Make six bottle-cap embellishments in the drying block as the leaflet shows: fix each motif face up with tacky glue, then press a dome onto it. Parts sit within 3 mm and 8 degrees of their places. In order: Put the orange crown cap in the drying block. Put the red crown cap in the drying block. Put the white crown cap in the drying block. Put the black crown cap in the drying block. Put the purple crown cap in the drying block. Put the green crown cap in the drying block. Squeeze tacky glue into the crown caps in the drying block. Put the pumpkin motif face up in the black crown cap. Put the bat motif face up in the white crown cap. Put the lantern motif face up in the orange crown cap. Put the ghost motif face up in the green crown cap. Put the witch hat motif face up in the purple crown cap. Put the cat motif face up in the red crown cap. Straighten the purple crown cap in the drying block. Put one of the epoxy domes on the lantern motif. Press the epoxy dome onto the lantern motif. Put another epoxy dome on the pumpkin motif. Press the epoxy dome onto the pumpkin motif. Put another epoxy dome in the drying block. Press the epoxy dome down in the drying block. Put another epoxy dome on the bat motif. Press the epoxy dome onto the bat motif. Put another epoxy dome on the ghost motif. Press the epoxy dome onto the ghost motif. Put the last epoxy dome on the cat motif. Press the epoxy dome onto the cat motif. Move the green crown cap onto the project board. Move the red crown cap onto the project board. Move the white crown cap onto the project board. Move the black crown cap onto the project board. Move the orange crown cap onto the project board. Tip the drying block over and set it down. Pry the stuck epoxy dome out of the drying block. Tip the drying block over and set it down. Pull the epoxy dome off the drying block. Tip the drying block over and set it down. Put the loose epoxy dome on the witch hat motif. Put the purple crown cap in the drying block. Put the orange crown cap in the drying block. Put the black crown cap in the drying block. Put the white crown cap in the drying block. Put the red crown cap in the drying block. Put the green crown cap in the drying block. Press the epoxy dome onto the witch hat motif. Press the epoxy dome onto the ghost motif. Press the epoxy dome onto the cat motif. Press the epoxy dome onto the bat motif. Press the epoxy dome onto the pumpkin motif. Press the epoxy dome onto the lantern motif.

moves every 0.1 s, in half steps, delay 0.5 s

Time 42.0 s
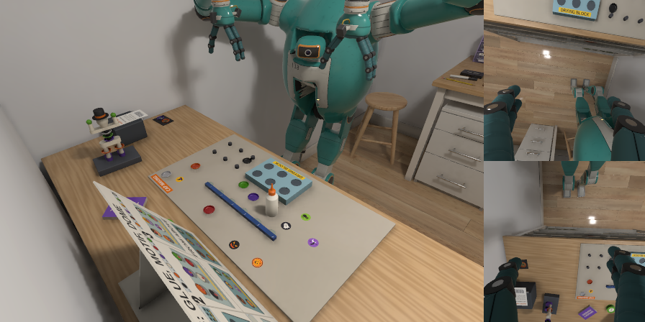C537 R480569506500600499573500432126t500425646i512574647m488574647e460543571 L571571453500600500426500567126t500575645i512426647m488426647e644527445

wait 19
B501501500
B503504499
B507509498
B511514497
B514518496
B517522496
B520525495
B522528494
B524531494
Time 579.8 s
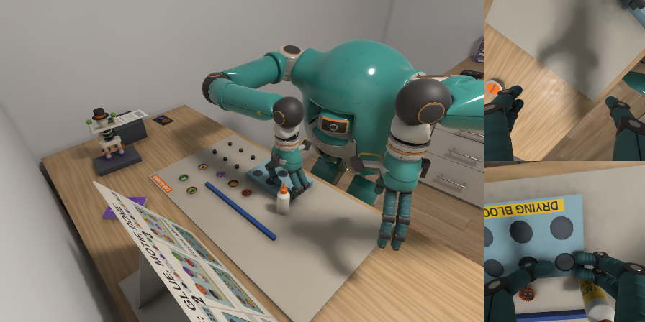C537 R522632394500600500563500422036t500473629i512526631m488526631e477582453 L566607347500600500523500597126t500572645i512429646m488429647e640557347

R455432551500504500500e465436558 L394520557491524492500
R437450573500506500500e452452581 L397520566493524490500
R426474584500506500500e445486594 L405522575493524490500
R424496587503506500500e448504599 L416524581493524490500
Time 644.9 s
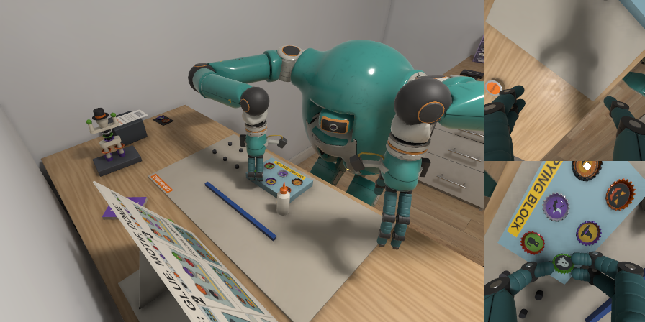C537 R504634413501600500485500401022t500478629i512517630m488517630e463582476 L565607347500600500522500597111t500564646i512437647m488436647e640558347

Rt500496501i500506500 Lt500492500i500512500m500511500
Rt500499501 Lt500492500i500512500m500512500
Rt500501500 Lt500491500i500512500m500512500
Rt500501499 Lt500491500i500512500m500512500
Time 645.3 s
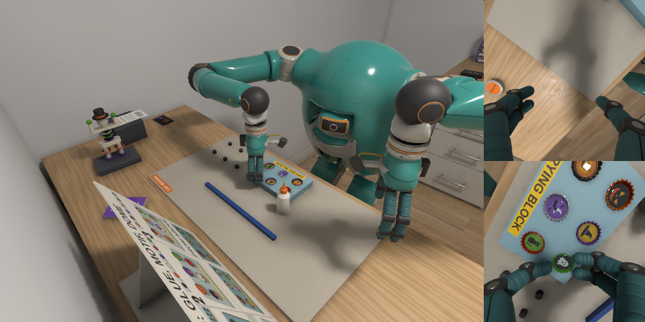C537 R504634413501600500485500401034t500472629i512523630m488523630e463582476 L565607347500600500522500597090t500556646i512451647m488448647e640558347

Lt500491500i500505500m500511500
Lt500489500i500505500m500505500
Lt500488500i500503500m500505500
Lt500492500i500501500m500501500
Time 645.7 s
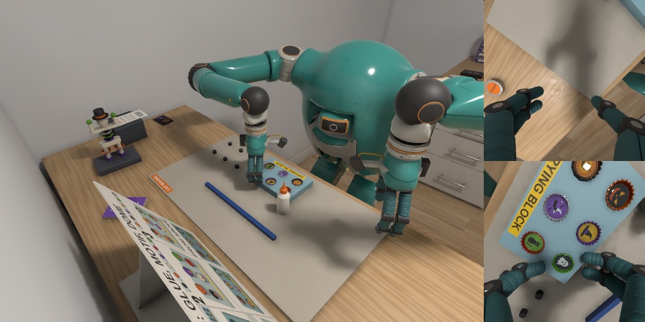C537 R504634413501600500485500401048t500466630i512532630m488531630e463582476 L565607347500600500522500597067t500547646i512464647m488462647e640558347

Lt500495499i500507499m500507499
Lt500497500i500501500m500501500
Lt500494499i500504499m500504499
Lt500488497i500507498m500507498
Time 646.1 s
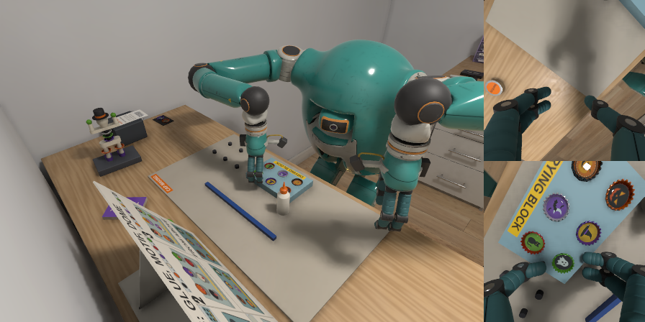C537 R504634413501600500485500401047t500467629i512532630m488532630e463582476 L565607347500600500522500597046t500536646i512473647m488473647e640558347

L497500500t500498500i500498500m500498500
L482494505t500502501
L462488511
L431490521
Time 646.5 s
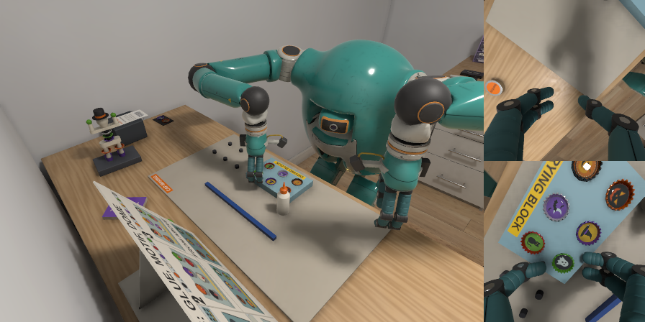C537 R504634413501600500485500401047t500467629i512532630m488532630e463582476 L565607347500600500522500597035t500529645i512477646m488477646e640558347

R500496500 L406496533e403486486
R500484500 L394500543
R497468503 L396500550
R488452513501500501500 L404502558
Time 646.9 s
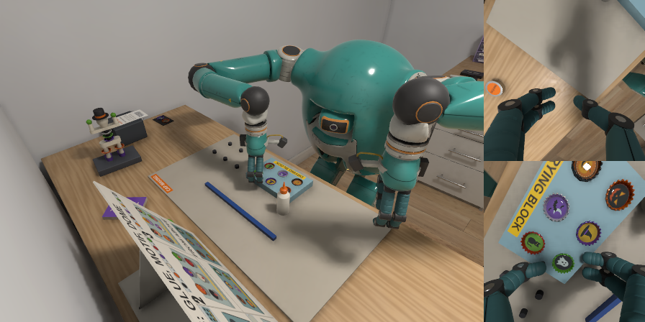C537 R504634413500600500485500401047t500467629i512532630m488532630e463582476 L564607347500600500522500597029t500524645i512477646m488477646e638557346

R475438526 L415500568
R458430551e484456561 L426500579e414486521
R440434573 L438502587
R429444584 L448508599
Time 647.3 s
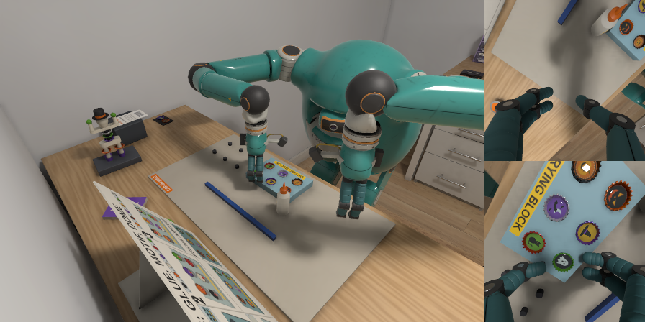C537 R504632413500600500486500401047t500467629i512532630m488532630e463581476 L545606354501600500522500597034t500526645i512475646m488475646e619555344

R426464587 L458516606
R425480589 L467528609e429496535
R426494587 L474542604
R426500587e511492614 L483548580
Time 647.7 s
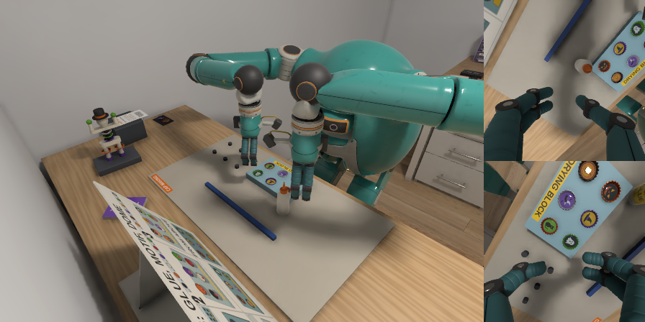C537 R497617422500600500486500401047t500467629i512532630m488532630e460571488 L524606371501600500522500597034t500526645i512475646m488475646e592553348

R426500587e521486610 L490550551
R429500584e527484600 L498550523
R435500579 L500546506
R451500558 L500534500
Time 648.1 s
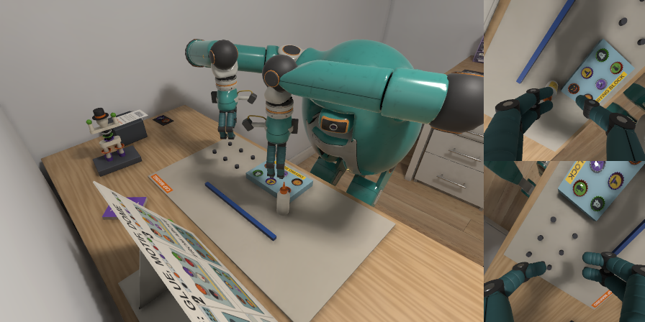C537 R481610441500600500486500401047t500467629i512532630m488532630e458569513 L515611395500600500522500597034t500526645i512475646m488475646e576553355

R469502536 L501524499
R485500516
R496500504
hold
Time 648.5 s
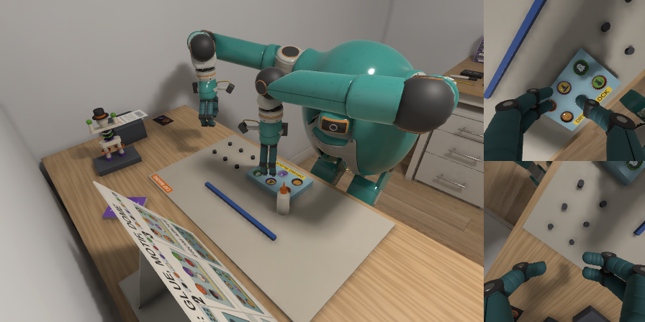C537 R465610460500600500486500401047t500467629i512532630m488532630e464566536 L513621404500600500522500597034t500526645i512475646m488475646e571557357

L500500500
L499500499497500500500
L497500489490500502500
L496500477485500505500
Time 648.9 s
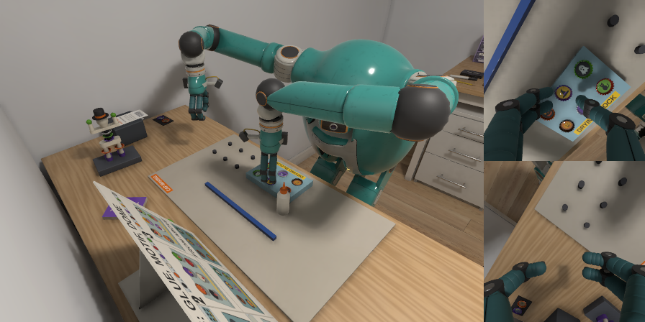C537 R459610467500600500486500401047t500467629i512532630m488532630e466565541 L513626404500600500522500597034t500526645i512475646m488475646e571559357

L495504473482500505500
L495510473480500503500
L498514484
L500516494
L500518500
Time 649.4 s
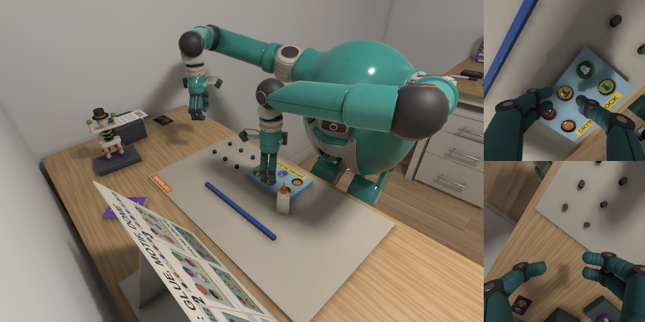C537 R459610467500600500486500401047t500467629i512532630m488532630e466565541 L513626403499600495522505597034t500526645i512475646m488475646e570557357

L500514500
L499514499
hold
L500512497t500503501
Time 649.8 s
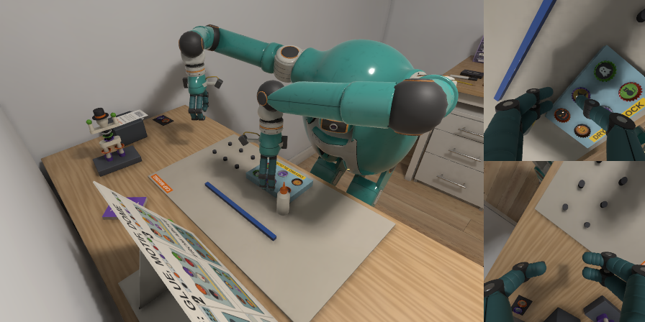C537 R459610467500600500486500401047t500467629i512532630m488532630e466565541 L512628398497599485522516596034t500526645i512475646m488475646e569557358

L500512497497500500500t500504502
hold
Lt500505502
hold
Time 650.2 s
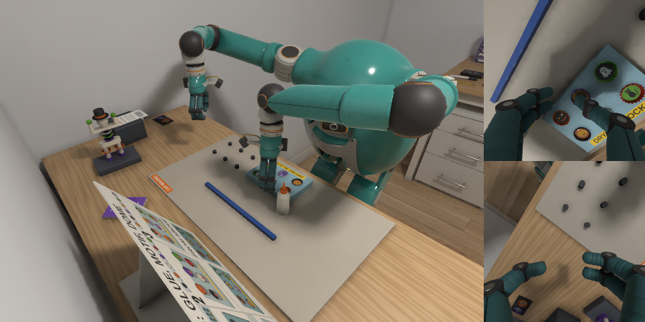C537 R460610467500600500486500401047t500467629i512532630m488532630e466565541 L512629398497599486522515596032t500524644i512475646m488475646e569558358

Lt500506502
L500510497t500506503
L500502497
L497494500t500506503
L489484512t500506502
L475478526
L463484539t500498499
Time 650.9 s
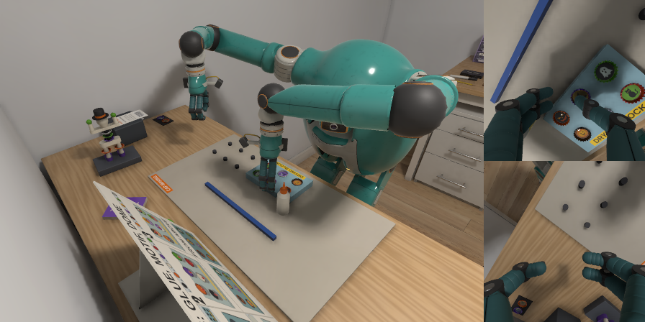C537 R460610467500600500486500401047t500467629i512532630m488532630e466565541 L512629398496599485522515596032t500524645i512475646m488475646e569558358

L459496547t500496498
L470508535e467498532
L484514518e481504518
L496516504e493506504
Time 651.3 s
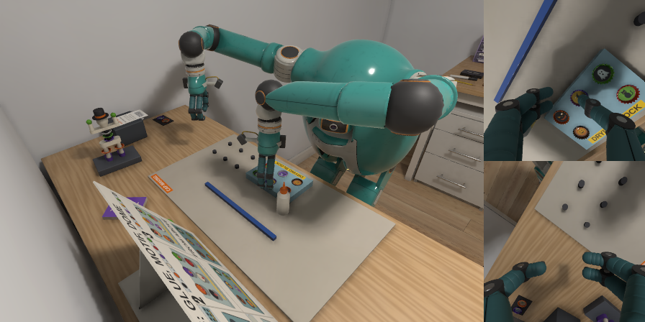C537 R459610467500600500486500401047t500467629i512532630m488532630e466565541 L510626400497599485522516596038t500530647i512475646m488475646e568557359

L500518500e497508500
L500518500
L500514500
L500514497
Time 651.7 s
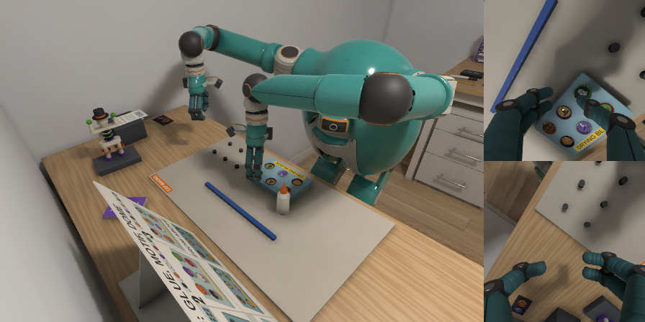C537 R459611467500600500486500401047t500467629i512532630m488532630e466565541 L503627408497599484522516596035t500527646i512475646m488475646e559557367

hold
Lt500503502
hold
Lt500504502
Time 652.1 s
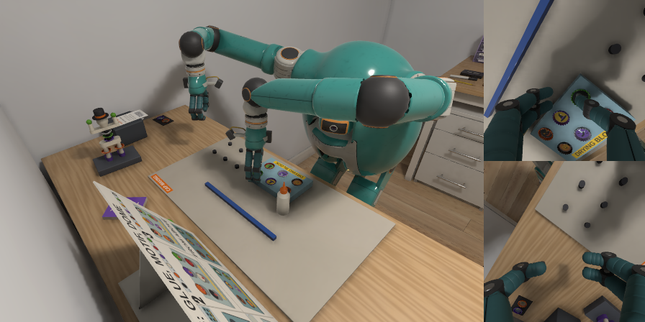C537 R460610468500600500486500401047t500467629i512532630m488532630e466566540 L503629408497599485522516596033t500525644i512475646m488475646e559558367

Lt500505502
hold
Lt500505502
Lt500506503
L500504497
L501494499t500506503
L512486508t500506502
L525478520
L538482533t500498499
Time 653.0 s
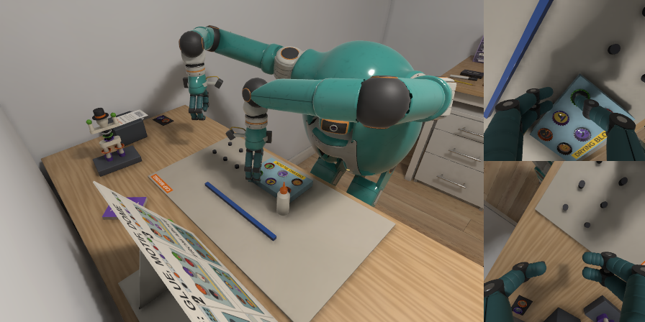C537 R460610467500600500486500401047t500467629i512532630m488532630e466566540 L503629408496599485522515596032t500524645i512475646m488475646e559558367

L544496538t500496498
L531508529
L515514514
L504518504
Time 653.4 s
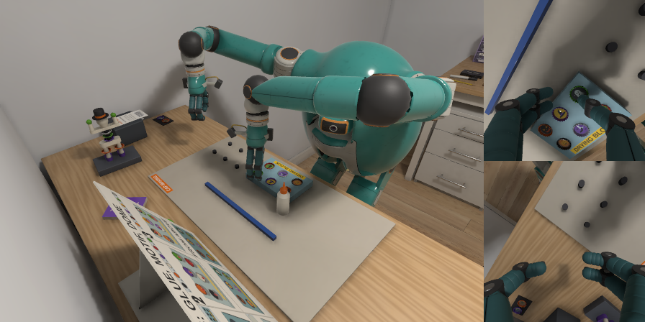C537 R459610467500600500486500401047t500467629i512532630m488532630e466566540 L506626410496599485522516596038t500530647i512475646m488475646e560556367

L501518501
L500516500
L500514500
L500514497
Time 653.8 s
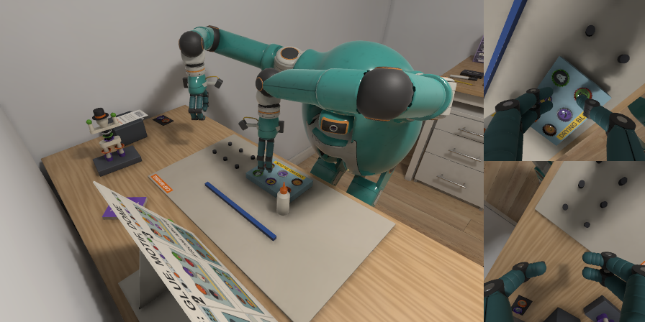C537 R459610467500600500486500401047t500467629i512532630m488532630e466566540 L512627416496599484522516596034t500526646i512475646m488475646e560555367

hold
hold
Lt500503502
Lt500504502
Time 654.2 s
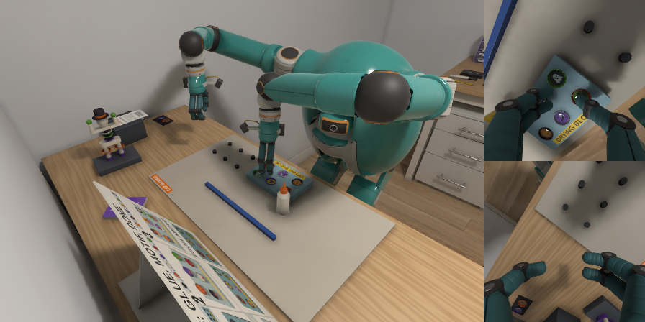C537 R460610468500600500486500401047t500467629i512532630m488532630e466566540 L512629417496599485522516596032t500524644i512475646m488475646e559556367

hold
Lt500505502
hold
Lt500506502
L500504497t500506503
L501494496
L511484485
L525478474t500504501
L537482461t500498499e544480467
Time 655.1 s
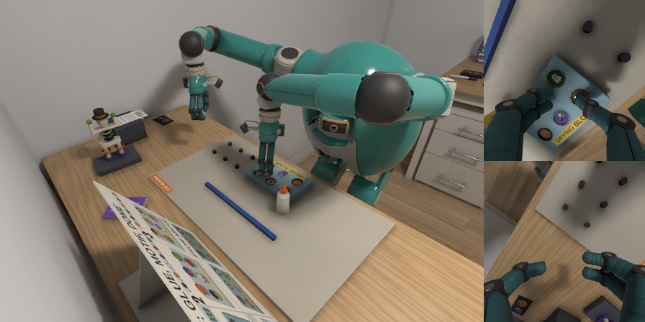C537 R460610467500600500486500401047t500467629i512532630m488532630e466566540 L512629417496599486522515596032t500524645i512475646m488475646e559556367

L542496455t500497498
L530508465t500496498
L515518484t500498499
L504516496
